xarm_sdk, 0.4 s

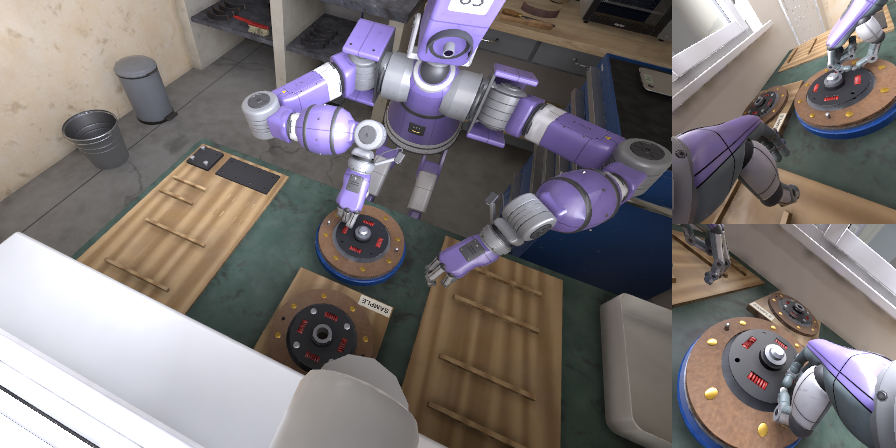R 445 -62 47, -2 0 -100, 100 3 -2, 1, tips 17 34 106, 19 57 108, 6 44 67, -10 42 60. L 522 188 72, 0 0 -100, -69 72 0, 43, tips 14 -18 124, 23 -75 126, 6 -76 126, -10 -40 66. Base. Camera 960 51 730, -57 -17 -80, -39 92 7
right.set_servo_cartesian([445.0, -61.7, 47.2, -178.8, -0.1, 91.7])
right.set_gripper_position(10)
right.move_thumb(17.5, 34.2, 106.1)
right.move_index(18.8, 56.6, 107.7)
right.move_middle(6.3, 44.2, 66.7)
right.move_ring(-9.9, 41.6, 59.6)
left.set_servo_cartesian([521.6, 187.7, 72.5, 179.9, 0.2, -136.1])
left.set_gripper_position(378)
left.move_thumb(14.4, -18.0, 124.3)
left.move_index(23.3, -75.4, 125.6)
left.move_middle(6.3, -75.9, 125.7)
left.move_ring(-10.1, -40.3, 66.0)
base.move(0.0, 0.0, 0.0)

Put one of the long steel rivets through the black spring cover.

right.set_servo_cartesian([445.4, -61.3, 47.5, -178.8, -0.1, 91.7])
right.set_gripper_position(52)
right.move_thumb(17.4, 30.6, 106.0)
right.move_index(18.8, 60.2, 107.6)
right.move_middle(6.3, 43.7, 67.2)
right.move_ring(-9.9, 40.8, 60.2)
left.set_servo_cartesian([521.7, 188.0, 72.4, 179.9, 0.2, -136.1])
left.set_gripper_position(382)
left.move_thumb(14.5, -18.3, 124.3)
left.move_index(23.3, -76.0, 125.6)
left.move_ring(-10.1, -40.3, 66.1)
base.move(-0.1, 0.0, 0.0)
